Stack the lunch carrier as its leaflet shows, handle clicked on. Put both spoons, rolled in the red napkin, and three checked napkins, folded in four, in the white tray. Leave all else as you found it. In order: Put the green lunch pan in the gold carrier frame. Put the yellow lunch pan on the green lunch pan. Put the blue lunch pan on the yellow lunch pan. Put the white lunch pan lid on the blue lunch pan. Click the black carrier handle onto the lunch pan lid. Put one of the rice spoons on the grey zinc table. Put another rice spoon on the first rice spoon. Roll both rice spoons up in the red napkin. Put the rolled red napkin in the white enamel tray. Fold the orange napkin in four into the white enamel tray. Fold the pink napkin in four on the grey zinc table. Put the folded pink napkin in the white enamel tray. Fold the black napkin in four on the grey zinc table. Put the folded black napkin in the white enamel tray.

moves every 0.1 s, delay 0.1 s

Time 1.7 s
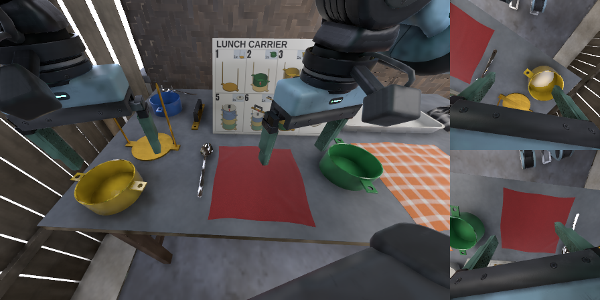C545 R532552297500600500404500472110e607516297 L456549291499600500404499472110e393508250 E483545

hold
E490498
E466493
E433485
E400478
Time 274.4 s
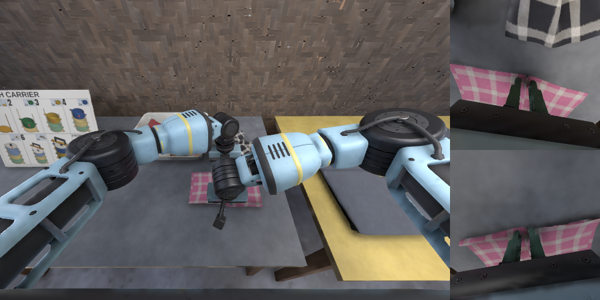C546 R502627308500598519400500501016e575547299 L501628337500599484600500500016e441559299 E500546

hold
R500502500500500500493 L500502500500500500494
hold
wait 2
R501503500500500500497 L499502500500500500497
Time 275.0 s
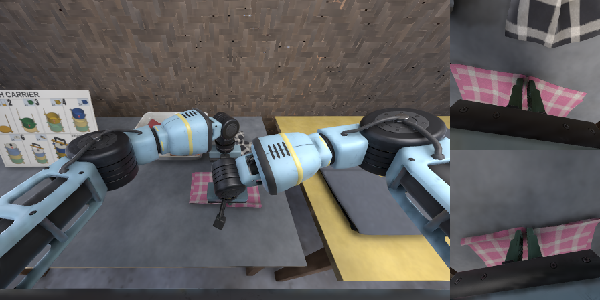C546 R502627308500598519400500501010e575547299 L501628337500599484600500500010e441559299 E500546

hold
hold
hold
L500502500500500500495
hold
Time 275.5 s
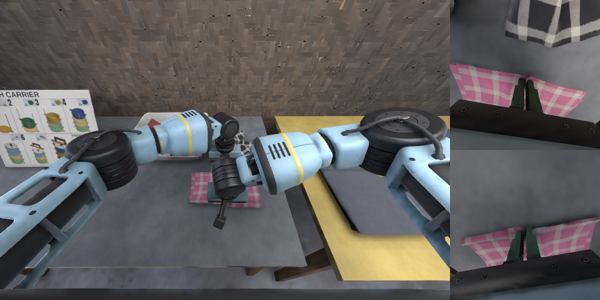C546 R502627308500598520400500501007e575547299 L501628337500599485600500500002e441559299 E500546

hold
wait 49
R500500499 L500498500
R500495499 L500494500
R500492500 L500490500
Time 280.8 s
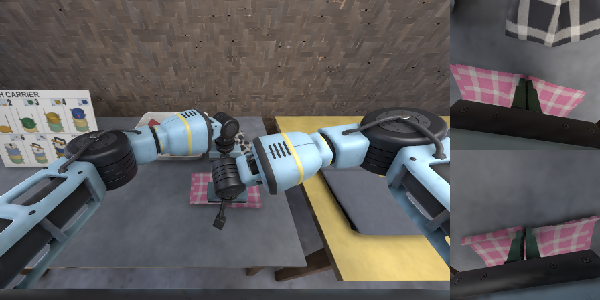C546 R502626307500598519400500501004e575546298 L501626337500599485600500500002e441558299 E500546

R500491500500500500495 L500489500
R500490500 L500490500
R500490500 L500490500
R500490500 L500490500
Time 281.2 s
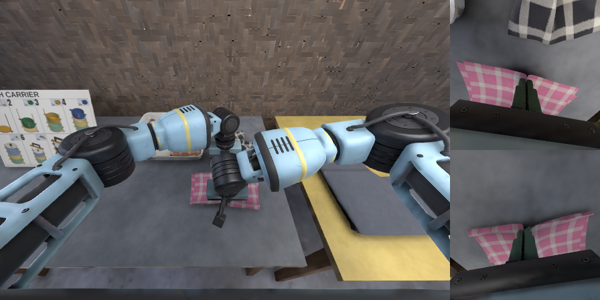C546 R502622308500598520400500501002e576544298 L501622337500599485600500500002e440556299 E500546

R500490500e500491500 L500490500
R500490500 L500490500
R500490500 L500490500
R500491500 L500490500
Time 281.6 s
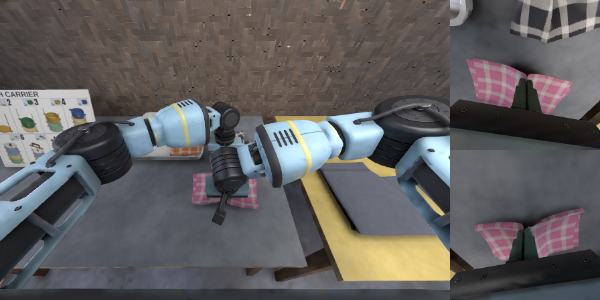C546 R502617307500598519400500501002e576541298 L501617336500599485600500500002e439554299 E500546

R500491500 L500491500
L500494500
R500498500
hold
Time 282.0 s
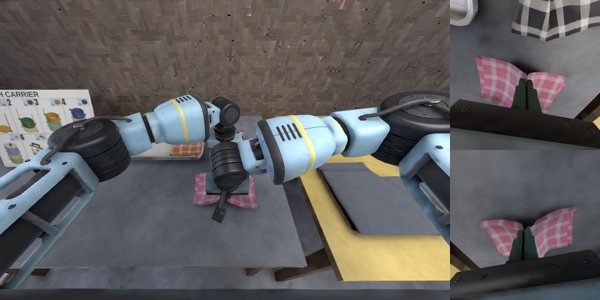C546 R502615307500598519400500501002e577540298 L501615336500599485600500500002e439552299 E500546

hold
R500494500 L500494500e501493501
R500488500 L500488500
R500484500 L500484500
R500485499 L500485500
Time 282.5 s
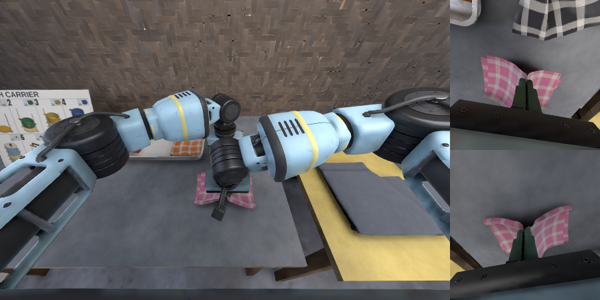C546 R502611308500598519400500501002e577537298 L501611337500599485600500500002e439550300 E500546

R500485500 L500484500
R499485500 L501485500
R500485500 L500485500
R500485500 L500485500
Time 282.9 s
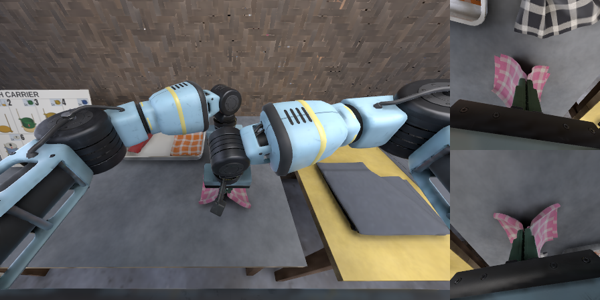C546 R502604308500598519400500501002e578534297 L501604337500599485600500500002e439546300 E500546

R500485500e502488498 L500485500
R500485500 L500485500
R500485500 L501485500
R500486500 L500486500
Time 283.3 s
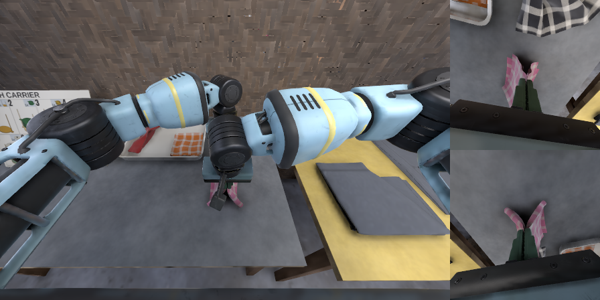C546 R502599308500598519400500501002e578531297 L501599337500599485600500500002e439544300 E500546

R500485500 L500484500
R500484500 L500484500
R500484500 L500485500
R500486500 L500487500
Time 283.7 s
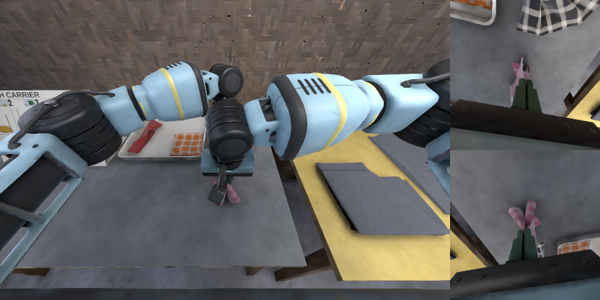C546 R502591308500598519400500501002e579527296 L501591337500599485600500500002e439540300 E500546

R500492500 L500491500
hold
hold
hold
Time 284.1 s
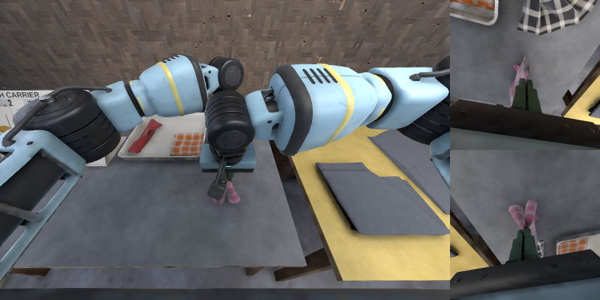C546 R502589308500598519400500501002e579526296 L501589337500599485600500500002e439539300 E500546

hold
hold
hold
hold
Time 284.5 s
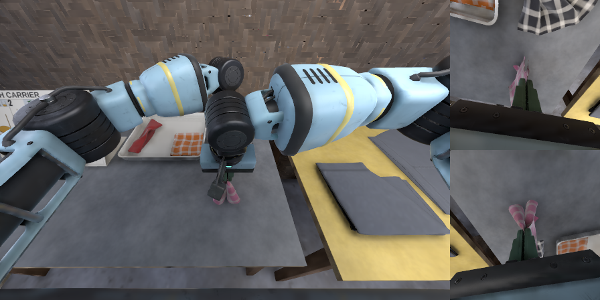C546 R502589308500598519400500501002e579526296 L501589337500599485600500500002e439539300 E500546

hold
hold
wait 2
R500500506500499500500 L500501505
R500501511 L500502511
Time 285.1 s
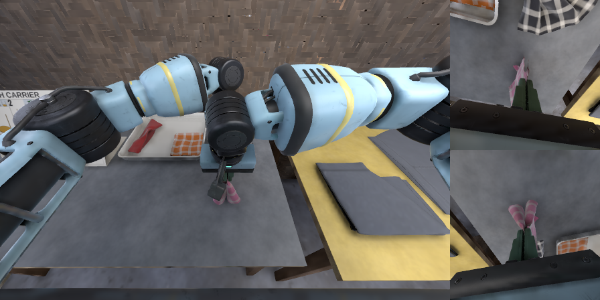C546 R502589308500598519400500501002e579526296 L501589337500599485600500500002e439539300 E500546

R500502514500499500500 L501502514500499500500
R500502514500499500500 L501502514500498500500
R500502514500498500500 L500502514
R500503512e499501501 L500503512
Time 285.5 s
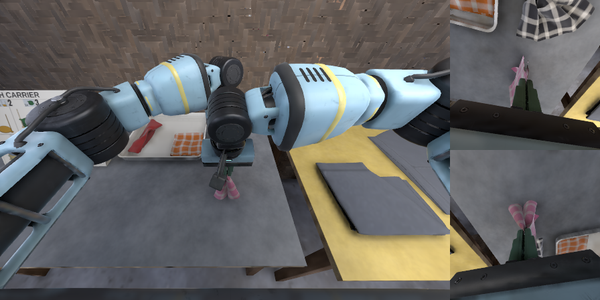C546 R502590314500598519400500499002e579528296 L501590343500599484600500502002e445540299 E500546

R500507506e499501500 L500507505e504500500
R500512498 L500512498e497502501
R500514494 L499513495
R499514493 L500514494
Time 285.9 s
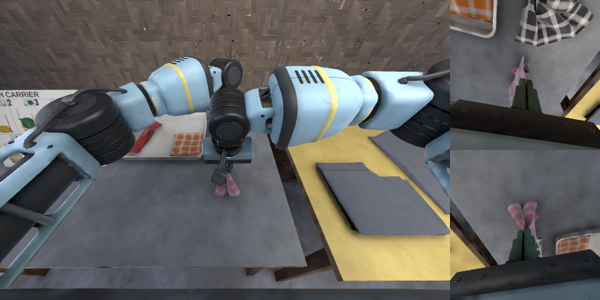C546 R502593315500598519400500498002e578529296 L501593344500599485600500502002e445541299 E500546

R500512491 L500512491
R500510489 L500511488
R500509487 L500509487
R500509486 L500508487
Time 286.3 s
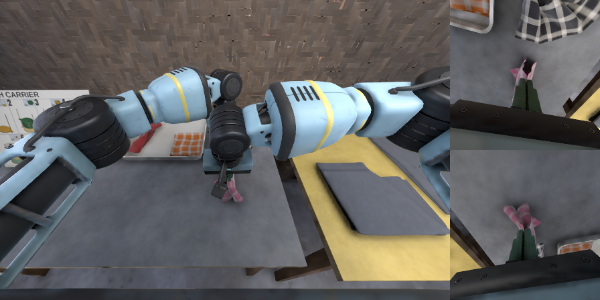C546 R502598311500598519400500498002e578531297 L501598340500599485600500502002e441544300 E500546

R500509487 L500509487
R500509487 L500509487
R500509487 L500509487
R500509487 L500508487
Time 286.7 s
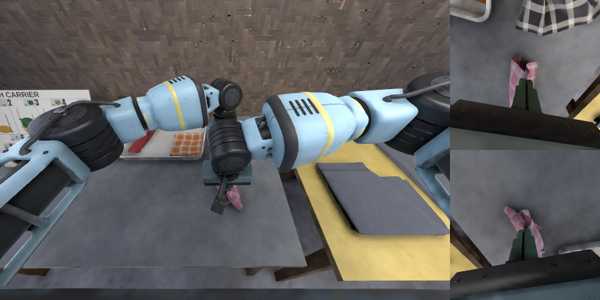C546 R502602305500598519400500498002e578533297 L501602334500599485600500502002e436546300 E500546

R500509487 L500509487
R500509486e498501501 L500509487499499500500e492502499
R500508486 L500509487
R500508486 L500508486500500500500
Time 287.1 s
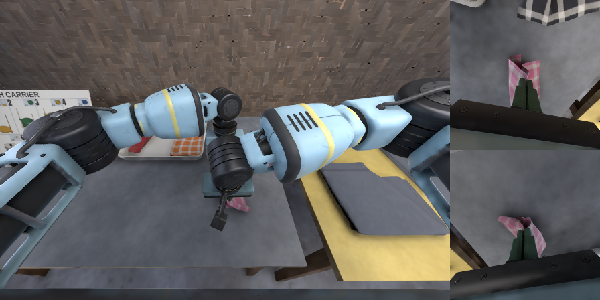C546 R502606300500598519400500498002e577534298 L501606329500599484600500502002e433547300 E500546

R500509487 L500509486
R500508488 L500508488
R500505492 L500505493
L500502497
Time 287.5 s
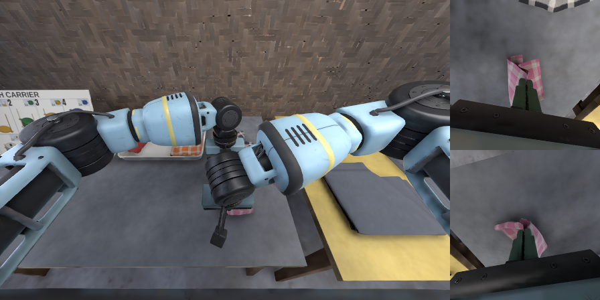C546 R502609294500598519400500498002e576536298 L501609323500599484600500502002e431549300 E500546

hold
hold
R497505496 L497504497
R495509492 L494509492
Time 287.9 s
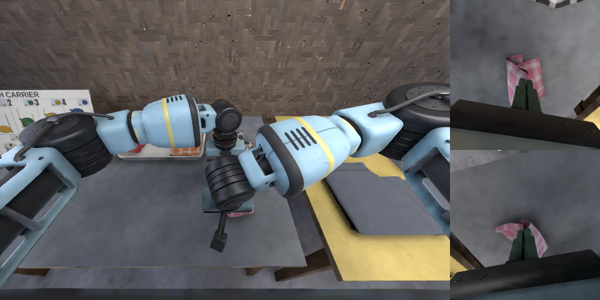C546 R502610294500598519400500498002e575537298 L501610323500599484600500502002e430550299 E500546

R493511490 L493511490
R493510491 L493510491
R493510491 L493510491
R494510490 L493511491
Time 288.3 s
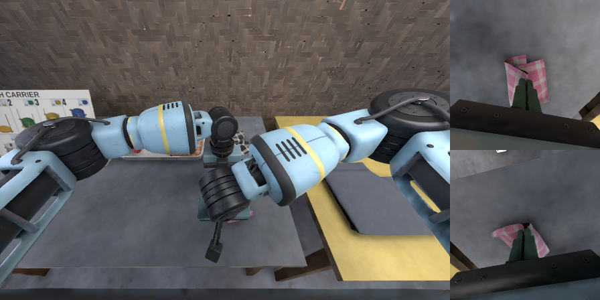C546 R499614290500598519400500498002e570540299 L498614319500599484600500502002e426552299 E500546

R494510490 L494510490
R494510491e490504501 L495510491e493501499
R495510491 L495509491
R496509491 L495509491
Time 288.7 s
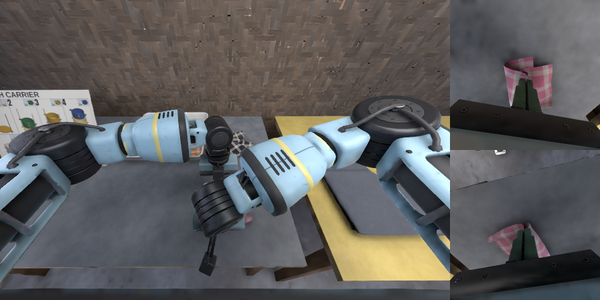C546 R496618286500598519400500498002e567542299 L496618315500599484600500502002e423553298 E500546

R495509491 L495510491
R495509492 L495509492
R497506495 L497506495
hold
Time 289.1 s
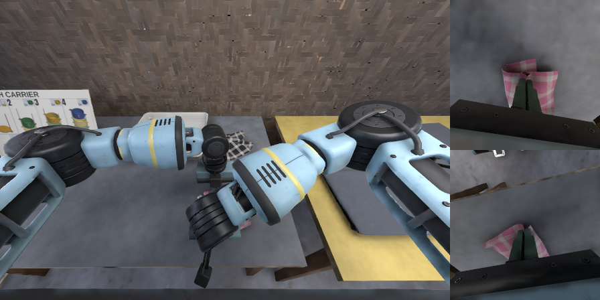C546 R494622282500598519400500498002e563545299 L493622311500599484600500502002e420555297 E500546

hold
hold
hold
R500500500500500500520 L500500500500500500520
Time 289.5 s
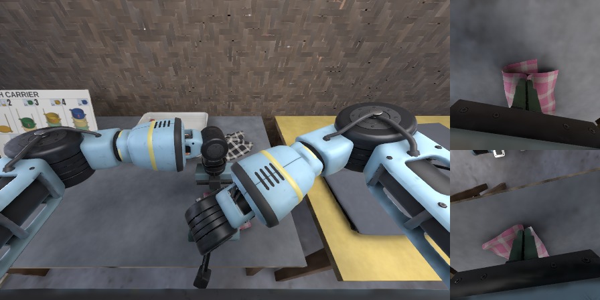C546 R494622282500598519400500498002e563545299 L493623311500599484600500502002e420555297 E500546

hold
hold
hold
R500498500 L500497500
